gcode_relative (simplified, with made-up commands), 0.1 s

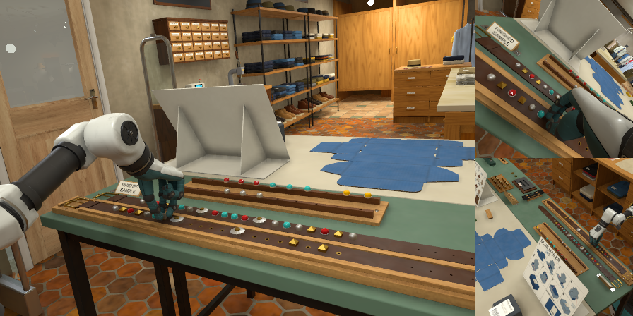R 402 -320 38, 0 0 -100, 100 6 0, 3, tips 15 36 125, 24 54 126, 6 56 126, -10 42 59, -21 41 54. Base. Camera -109 -860 343, 81 53 -27, 52 -85 -10

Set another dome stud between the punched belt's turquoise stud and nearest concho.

G91 G1 X0.3 Y-0.1 Z-0.5 A0.0 B0.0 C0.0 S0.0
